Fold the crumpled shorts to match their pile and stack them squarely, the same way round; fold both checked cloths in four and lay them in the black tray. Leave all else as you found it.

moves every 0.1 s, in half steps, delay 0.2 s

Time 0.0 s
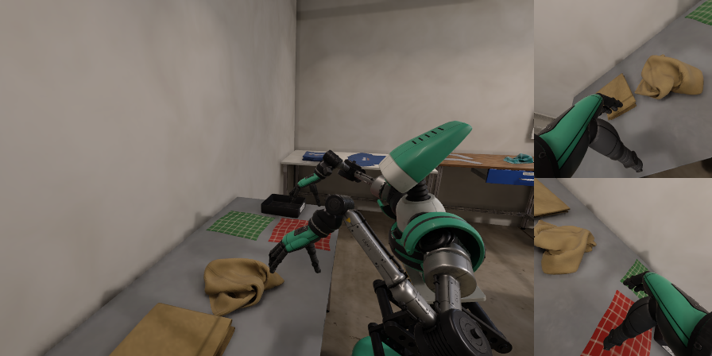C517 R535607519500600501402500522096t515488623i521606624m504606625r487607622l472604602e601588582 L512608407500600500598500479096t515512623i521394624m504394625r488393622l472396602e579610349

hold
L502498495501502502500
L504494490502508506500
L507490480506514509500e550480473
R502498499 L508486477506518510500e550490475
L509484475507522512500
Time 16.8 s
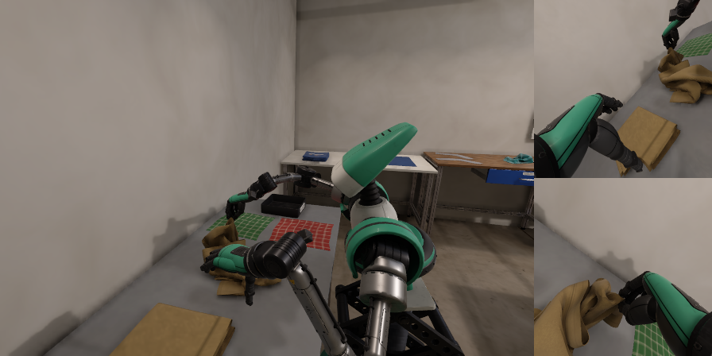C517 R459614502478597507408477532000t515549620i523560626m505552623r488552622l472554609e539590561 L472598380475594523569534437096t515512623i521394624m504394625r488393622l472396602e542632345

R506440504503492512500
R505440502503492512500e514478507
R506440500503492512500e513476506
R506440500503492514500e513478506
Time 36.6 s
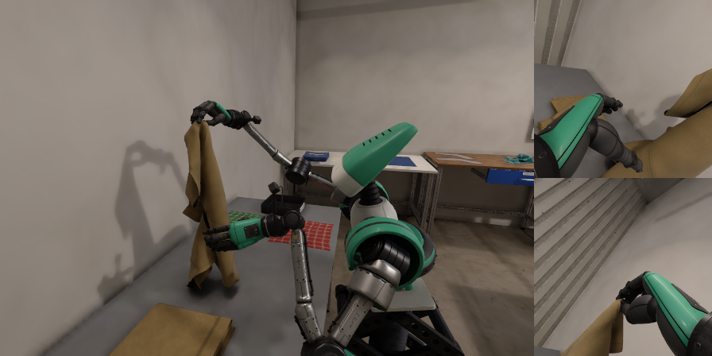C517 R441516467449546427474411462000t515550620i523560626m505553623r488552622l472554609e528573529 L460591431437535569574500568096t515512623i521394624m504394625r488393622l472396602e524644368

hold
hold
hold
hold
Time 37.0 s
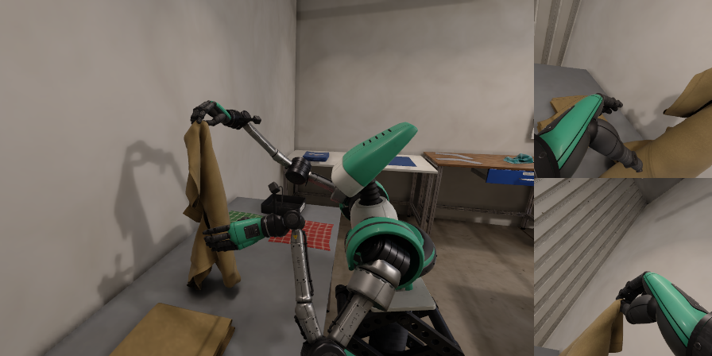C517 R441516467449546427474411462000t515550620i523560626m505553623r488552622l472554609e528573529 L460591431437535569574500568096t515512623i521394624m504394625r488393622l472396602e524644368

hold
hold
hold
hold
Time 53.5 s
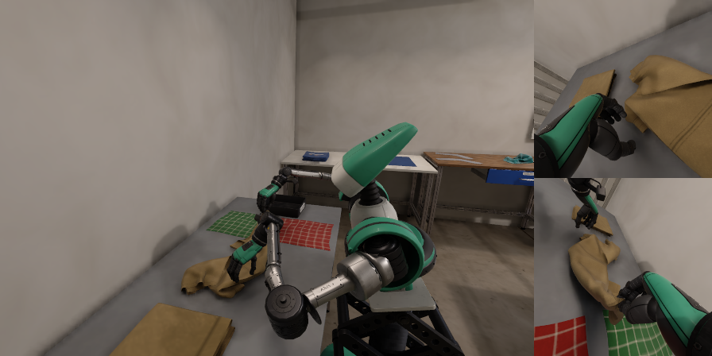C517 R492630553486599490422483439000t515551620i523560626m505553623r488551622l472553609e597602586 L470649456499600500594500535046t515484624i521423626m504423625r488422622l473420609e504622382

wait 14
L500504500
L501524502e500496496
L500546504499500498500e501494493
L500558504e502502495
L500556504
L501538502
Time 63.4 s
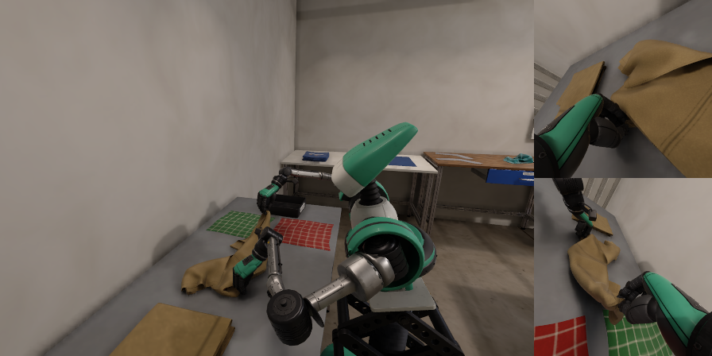C517 R492630553486599490422483439000t515551620i523560626m505553623r488551622l472553609e597602586 L470665457499600500594500535000t515452621i520440626m504451622r488448622l473446609e505625382

R498484501498502501500 L507486480499504498500
R497472499 L511468470500508500500i500520492r500501500l500501500
R497464499499504503500 L515454462500510500500t504478488
R496460500499504503500 L517446461499512498500i499520492
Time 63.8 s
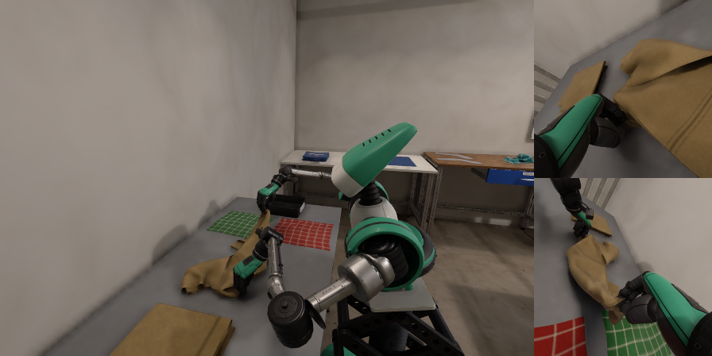C517 R492629553486598489422482440000t515551620i523560626m505553623r488551622l472553609e597602586 L471663454500600500594500533000t515452621i520440626m504451623r488448622l473446609e506625380

R496458501497504503500 L513444462499512498500m500503498
R494458502497504503500 L506442467501514502500
R494456502496504506500 L500438472500514504500
R494454502496504506500 L497436477499514509500e510466470
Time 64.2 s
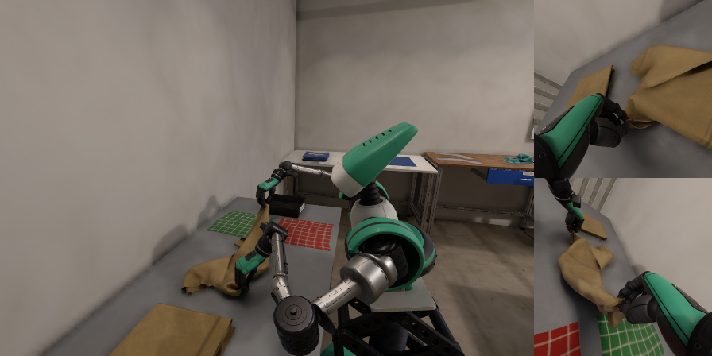C517 R491621553484598488421480442000t515551620i523560626m505553623r488551622l472553609e596602586 L474652447500600500597500525000t516451620i522439626m504452622r488449622l473447609e508621371

R494452502496506506500 L496436480498514512500e508466473
R494454502497506508500 L494436481499512513500e509470475
R493454503495506509500 L493434483499512513500e510474477
R493454503495504509500 L491434484499512513500
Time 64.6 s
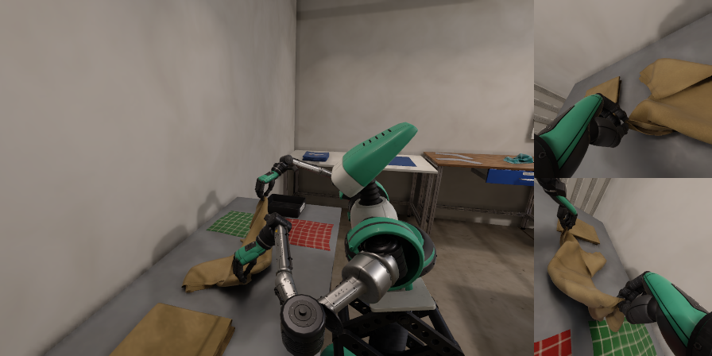C517 R490612553480597486420475446000t515551620i523560626m505553623r488551622l472553609e595602586 L473640442494600500599506515000t516451620i522439626m504452622r488449622l473447609e511614364

R492454501494504507500 L492434486499514513500
R492454501496506506500 L490436487501512513500
R493454503497506508500 L490434487501512513500
R493454503497506508500 L490434487499512513500
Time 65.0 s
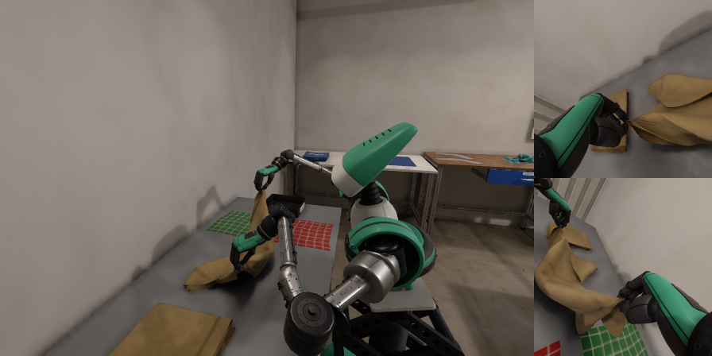C517 R488604553474595484420470449000t515551620i523560626m505553623r488551622l472553609e593601586 L471628440486599500599514508000t516451620i522439626m504452622r488449622l473447609e513609360

R493454503495504509500 L491434489499514513500
R493454503494504507500 L490434491499512513500
R491454504496506506500 L488434492501512513500
R490452502497506508500 L488434492499512513500e508478488
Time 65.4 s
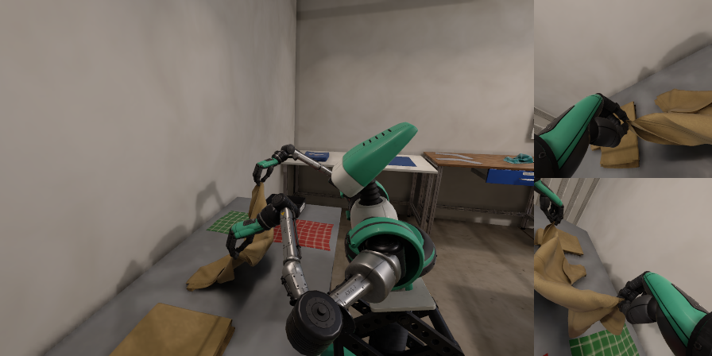C517 R486593554468593482419464453000t514551620i523560626m505553623r488551622l472553609e590601586 L468613437476597502597525498000t516451620i522439626m504452622r488449622l473447609e515605357

R490452502497506508500 L487434490499512513500e509476490
R492452501495506509500 L490434491501512513500m501503499
R493452503496508510500 L489432494503512514500
R493452503496508510500 L487434494503512514500
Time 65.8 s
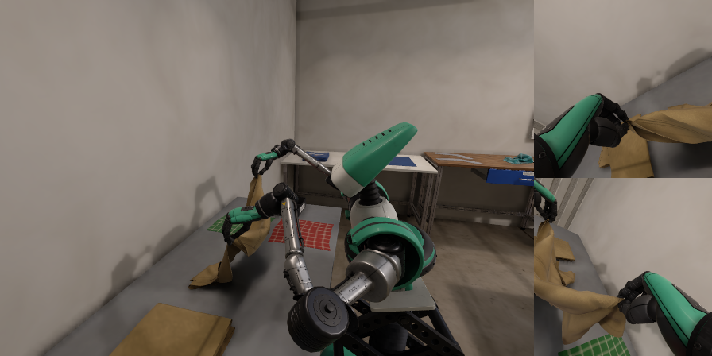C517 R484584554463591481419459458000t514551620i523560626m505553623r488551622l472553609e586601586 L466600435467594503594533489000t516451620i522439626m504452622r488449622l473447609e516601355

R491452504496508510500 L487434494505510513500i498521492
R490452502496508510500 L484434493505510513500
R490452502497508510500e488488498 L485436495505510513500
R490450502497508510500 L483436496503510514500t503478488
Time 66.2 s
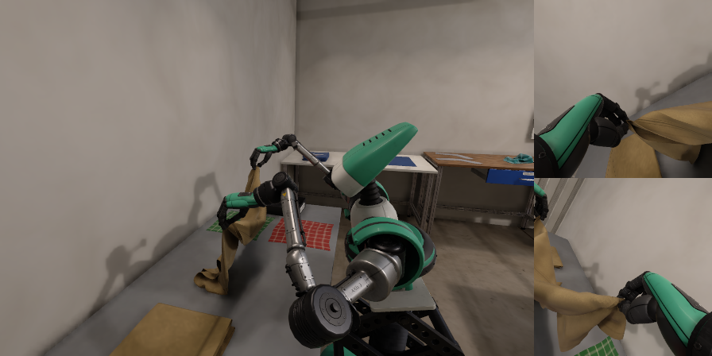C517 R481574555456587480420452464000t514551620i523560626m505553623r488551622l472553609e583600585 L463587435459591509589541483000t516451620i522439626m505452623r488449622l473447609e517599355

R491450504496508512500 L483436496503510514500r500501500
R490452502496508512500 L481434497505512513500l500501500e501484502
R491452504496508510500 L480436497505512513500
R490452502496508510500 L479436496505510513500
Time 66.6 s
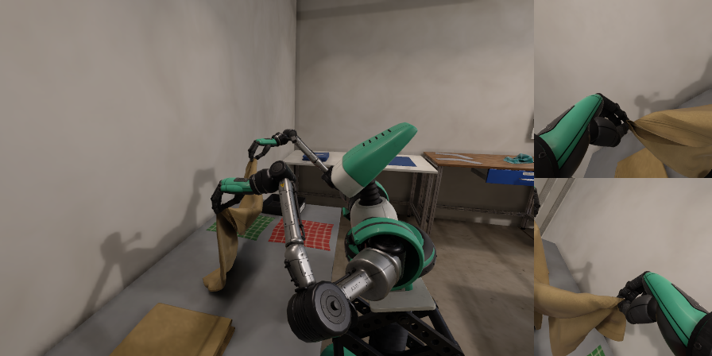C517 R479565555448584481422445469000t514551620i523560626m505553623r488551622l472553609e580598585 L459574434452587514584550478000t516451621i522439626m505452623r488450622l473447609e516597355

R490452502496508510500 L479438496503510514500
R488452503497508510500 L478436498503510514500
R488452503497508510500 L478438500505510513500
R488454503496508510500 L478438500505510513500
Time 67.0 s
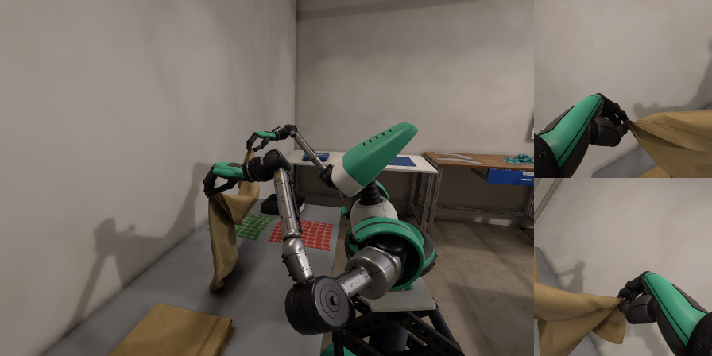C517 R476555556442579481425439475000t514551620i523560626m505553623r488551622l472553609e577596584 L454561434446582521577557473000t516451621i522439626m505452623r488450622l473448609e516594356

R488452503496508512500 L478438500504510516500
R490452502496508512500 L477436501504510516500
R490452502497508510500 L475440503505510513500
R490462502497506508500 L479450502504508511500
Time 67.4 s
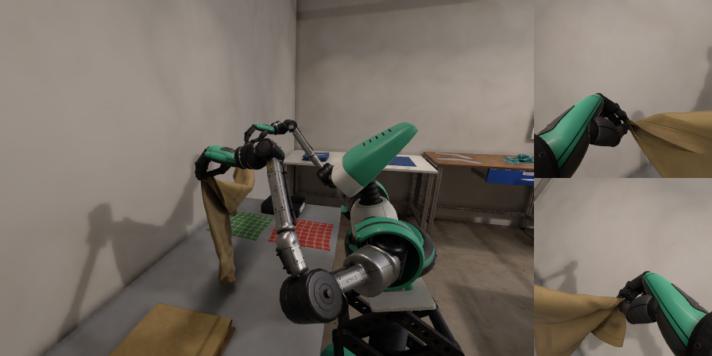C517 R474546557435574483428433480000t514551620i523560626m505553623r488551622l472553609e572593582 L449549434441576527570565469000t516451621i522439626m505452623r488450622l473448609e513592360

R494472502498506505500 L486464502503506507500
R496484501500504504500 L494478500e501488502
Le502494499
L502498499501500502500
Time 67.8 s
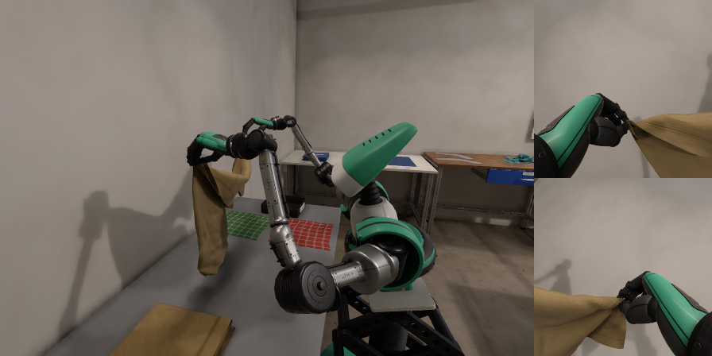C517 R472539557431571485431430485000t514551620i523560626m505553623r488551622l472553609e568591581 L445540435438572532564570467000t516451621i522439626m505452623r488450622l473448609e511590364

hold
hold
hold
hold
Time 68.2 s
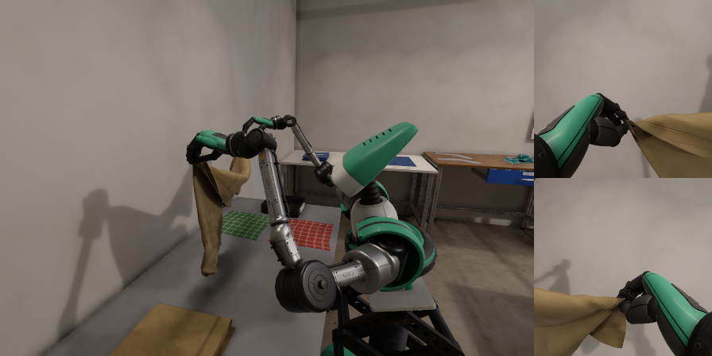C517 R471538557431571485431429485000t514551620i523560626m505553623r488551622l472553609e568590581 L445539435438571532563570467000t516451621i522439626m505452623r488450622l473448609e511589363

hold
hold
hold
hold
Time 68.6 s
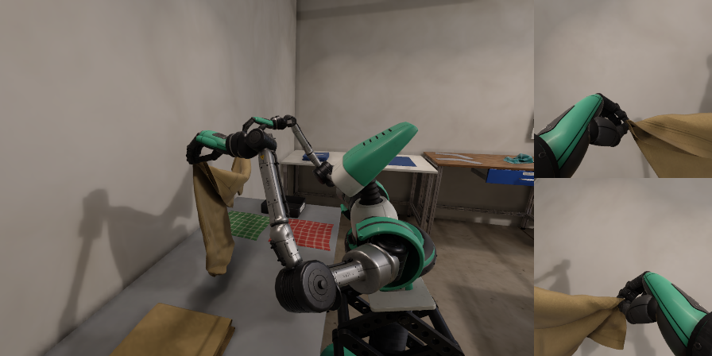C517 R471538557431571485431429485000t514551620i523560626m505553623r488551622l472553609e568590581 L445539435438571532563570468000t516451621i522439626m505452623r488450622l473448609e511589363

hold
hold
hold
hold
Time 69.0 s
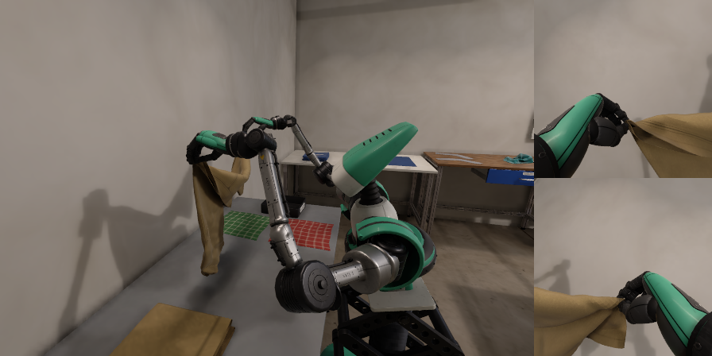C517 R471538557431571485431429485000t514551620i523560626m505553623r488551622l472553609e568590581 L445539435438571532563570468000t516451621i522439626m505452623r488450622l473448609e511589363

hold
hold
hold
hold
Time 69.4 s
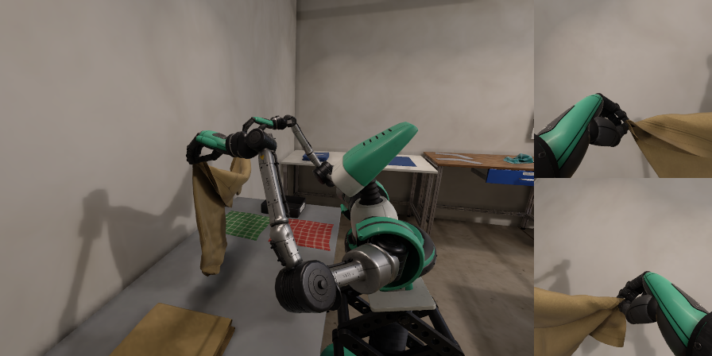C517 R471538557431571485431429485000t514551620i523560626m505553623r488551622l472553609e568590581 L445539435438571532563570468000t516451621i522439626m505452623r488450622l473448609e511589363

hold
hold
hold
hold
